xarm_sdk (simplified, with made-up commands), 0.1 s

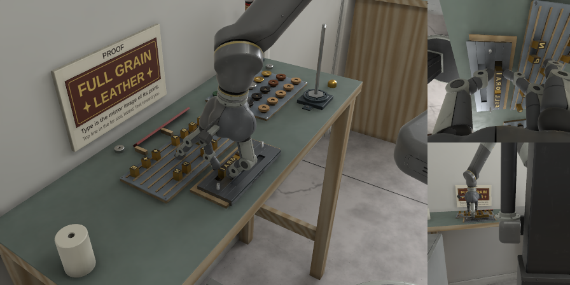R 411 399 44, 13 4 -99, 96 26 14, 19, tips 0 -22 175, 30 99 175, 0 20 177, -30 108 170. Base. Camera -170 885 631, 64 -51 -57, -64 -77 -3
arm.set_servo_cartesian([410.8, 398.6, 43.8, 172.2, 0.0, 105.3])
arm.set_gripper_position(104)
arm.move_thumb(0.0, -22.2, 175.3)
arm.move_index(30.3, 99.3, 175.0)
arm.move_middle(0.0, 19.7, 177.4)
arm.move_ring(-30.3, 108.3, 170.1)
base.move(0.0, 0.0, 0.0)

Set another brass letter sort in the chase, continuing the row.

arm.set_servo_cartesian([410.9, 398.8, 55.5, 172.1, -0.1, 105.3])
arm.set_gripper_position(110)
arm.move_thumb(0.0, -22.9, 175.5)
arm.move_index(30.3, 109.3, 169.0)
arm.move_middle(0.0, 19.4, 177.7)
arm.move_ring(-30.3, 114.8, 165.1)
